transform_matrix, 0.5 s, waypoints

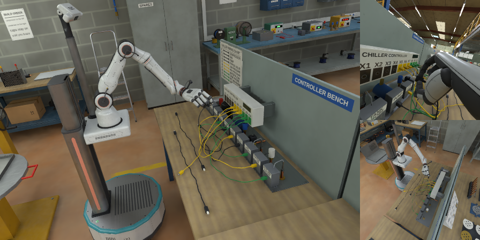R 726 -167 208, 57 -39 -72, 18 -80 57, 1, tips 25 51 154, 29 83 156, 9 64 88, -14 61 79, -31 60 72. Base. Camera 284 -1569 912, 14 87 -47, 97 -22 -11
matrix: 0.801 0.177 0.572 0.726 0.455 -0.801 -0.389 -0.167 0.389 0.572 -0.722 0.208; gripper: 0.001; thumb: 0.025 0.051 0.154; index: 0.029 0.083 0.156; middle: 0.009 0.064 0.088; ring: -0.014 0.061 0.079; little: -0.031 0.060 0.072
base: 0.000 0.000 0.000

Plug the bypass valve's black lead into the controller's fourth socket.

matrix: 0.905 -0.075 0.418 0.767 0.118 -0.901 -0.417 -0.192 0.408 0.427 -0.807 0.196; gripper: 0.000; thumb: 0.031 0.070 0.145; index: 0.029 0.066 0.146; middle: 0.009 0.065 0.088; ring: -0.015 0.062 0.079
